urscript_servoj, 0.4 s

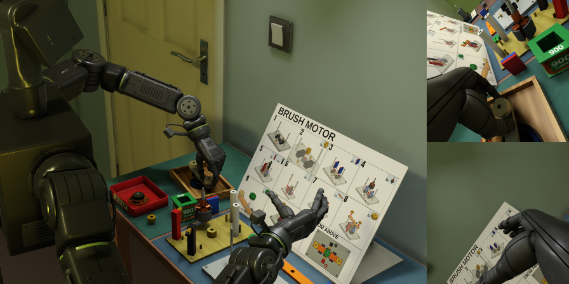R joints -6 52 -3 124 31 -5 117, 505 -220 250, 42 89 16, 90 -43 1, 81, tips 13 -10 103, 18 89 104, 3 90 105, -11 90 102, -24 88 86. L joints 87 55 -107 90 119 -44 -56, 523 215 51, 0 2 -100, -27 96 2, 21, tips 15 -16 104, 12 -62 105, 6 -37 55, -9 -36 48, -18 -34 44. Torso joints 675. Base. Camera -98 -1059 884, 40 80 -45, 90 -45 0
servoj([-0.1068, 0.9147, -0.0553, 2.1681, 0.5399, -0.0874, 2.0439]) # right
rq_move(0) # right
set_thumb([0.013, -0.010, 0.103]) # right
set_index([0.018, 0.089, 0.104]) # right
set_middle([0.003, 0.090, 0.105]) # right
set_ring([-0.011, 0.090, 0.102]) # right
set_little([-0.024, 0.088, 0.086]) # right
servoj([1.5100, 0.9546, -1.8732, 1.5710, 2.0684, -0.7753, -0.9693]) # left
rq_move(190) # left
set_thumb([0.015, -0.016, 0.104]) # left
set_index([0.012, -0.062, 0.105]) # left
set_middle([0.006, -0.037, 0.055]) # left
set_ring([-0.009, -0.036, 0.048]) # left
set_little([-0.018, -0.034, 0.044]) # left
set_torso([0.675])
set_base([0.000, 0.000, 0.0000])

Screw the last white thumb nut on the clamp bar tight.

servoj([-0.1060, 0.9124, -0.0569, 2.1664, 0.5451, -0.0869, 2.0359]) # right
servoj([1.6146, 1.0292, -2.0317, 1.8769, 1.1288, -0.5645, 0.5175]) # left
rq_move(186) # left
set_thumb([0.014, -0.015, 0.104]) # left
set_index([0.013, -0.064, 0.105]) # left
set_middle([0.005, -0.037, 0.062]) # left
set_ring([-0.009, -0.033, 0.053]) # left
set_little([-0.017, -0.033, 0.049]) # left
set_torso([0.676])
set_base([0.000, 0.000, 0.0006])
